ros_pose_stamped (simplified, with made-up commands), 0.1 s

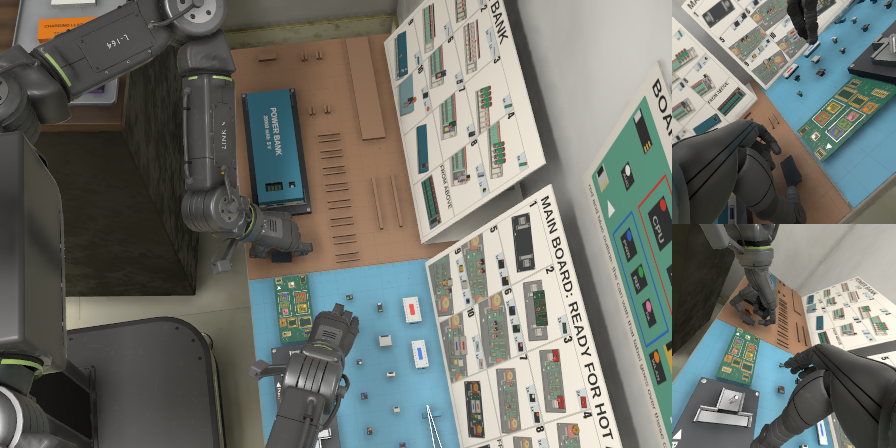R 464 -94 932, 0 1 -100, 42 91 1, 81, tips 13 -10 103, 18 89 104, 3 90 105, -10 90 102, -24 88 86. L 420 89 865, -2 1 -100, -100 8 3, 27, tips 13 -12 91, 13 -66 92, 5 -36 62, -9 -34 55, -18 -32 50. Base. Camera 417 -417 2140, 7 39 -92, 99 -16 1
right_pose: {position: {x: 0.4637, y: -0.0939, z: 0.9319}, orientation: {x: -0.217, y: -0.976, z: -0.004, w: 0.000}}
right_gripper: {position: 0.0806}
right_thumb: {thumb_x: 0.0126, thumb_y: -0.0104, thumb_z: 0.1033}
right_index: {index_x: 0.0177, index_y: 0.0890, index_z: 0.1043}
right_middle: {middle_x: 0.0034, middle_y: 0.0896, middle_z: 0.1053}
right_ring: {ring_x: -0.0105, ring_y: 0.0899, ring_z: 0.1022}
right_little: {little_x: -0.0236, little_y: 0.0879, little_z: 0.0857}
left_pose: {position: {x: 0.4196, y: 0.0885, z: 0.8647}, orientation: {x: 0.679, y: -0.734, z: -0.011, w: 0.007}}
left_gripper: {position: 0.0272}
left_thumb: {thumb_x: 0.0128, thumb_y: -0.0117, thumb_z: 0.0909}
left_index: {index_x: 0.0135, index_y: -0.0665, index_z: 0.0916}
left_middle: {middle_x: 0.0051, middle_y: -0.0364, middle_z: 0.0623}
left_ring: {ring_x: -0.0085, ring_y: -0.0340, ring_z: 0.0553}
left_little: {little_x: -0.0182, little_y: -0.0324, little_z: 0.0499}
base: {forward: 0.0000, left: 0.0000, turn_left: 0.000}

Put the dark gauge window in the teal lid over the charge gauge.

right_pose: {position: {x: 0.4636, y: -0.0938, z: 0.9320}, orientation: {x: -0.217, y: -0.976, z: -0.004, w: 0.000}}
right_thumb: {thumb_x: 0.0125, thumb_y: -0.0103, thumb_z: 0.1033}
right_index: {index_x: 0.0178, index_y: 0.0890, index_z: 0.1043}
right_middle: {middle_x: 0.0033, middle_y: 0.0896, middle_z: 0.1053}
right_ring: {ring_x: -0.0106, ring_y: 0.0899, ring_z: 0.1022}
right_little: {little_x: -0.0237, little_y: 0.0878, little_z: 0.0858}
left_pose: {position: {x: 0.4193, y: 0.0881, z: 0.8632}, orientation: {x: 0.673, y: -0.740, z: -0.007, w: 0.006}}
left_gripper: {position: 0.0274}
left_thumb: {thumb_x: 0.0133, thumb_y: -0.0123, thumb_z: 0.0911}
left_index: {index_x: 0.0135, index_y: -0.0666, index_z: 0.0916}
left_middle: {middle_x: 0.0051, middle_y: -0.0364, middle_z: 0.0624}
left_ring: {ring_x: -0.0086, ring_y: -0.0340, ring_z: 0.0554}
left_little: {little_x: -0.0180, little_y: -0.0324, little_z: 0.0500}
